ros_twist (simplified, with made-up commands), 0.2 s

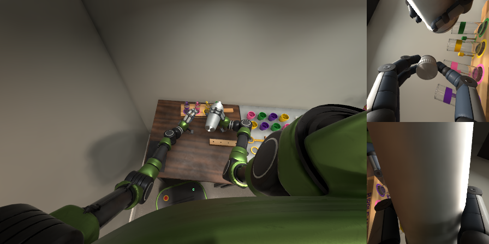R 516 -309 169, 60 70 40, -18 -37 91, 38, tips 0 -27 143, 12 26 143, -12 29 143. L 563 -225 142, 48 -78 39, 25 -30 -92, 28, tips 0 23 144, 12 -22 145, -12 -23 145. Base. Head -15 60. Camera 98 -20 885, 48 -13 -87, -27 -96 0

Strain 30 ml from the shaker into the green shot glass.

right_twist: {linear: {x: 0.010, y: -0.007, z: 0.027}, angular: {x: 0.18, y: 0.23, z: -0.01}}
right_gripper: {position: 0.023}
right_thumb: {thumb_x: 0.000, thumb_y: 0.000, thumb_z: 0.000}
right_index: {index_x: 0.000, index_y: 0.000, index_z: 0.000}
right_middle: {middle_x: 0.000, middle_y: 0.000, middle_z: 0.000}
left_twist: {linear: {x: 0.000, y: 0.000, z: 0.000}, angular: {x: 0.00, y: 0.00, z: 0.00}}
left_gripper: {position: 0.014}
left_thumb: {thumb_x: 0.000, thumb_y: 0.000, thumb_z: 0.000}
left_index: {index_x: 0.000, index_y: 0.000, index_z: 0.000}
left_middle: {middle_x: 0.000, middle_y: 0.000, middle_z: 0.000}
cmd_vel: {linear: {x: 0.000, y: 0.000}, angular: {z: 0.00}}
head: {pan: 0.00, tilt: 0.00}
